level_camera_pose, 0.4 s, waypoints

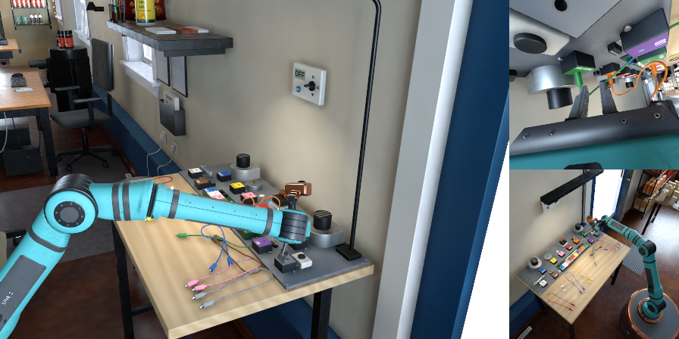R 128 717 1264, 9 52 85, -99 0 11, 21. Camera 802, 1 38 93, 100 -2 0
R532679566509552585401500511021

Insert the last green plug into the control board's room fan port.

R512677569527577557410500543021
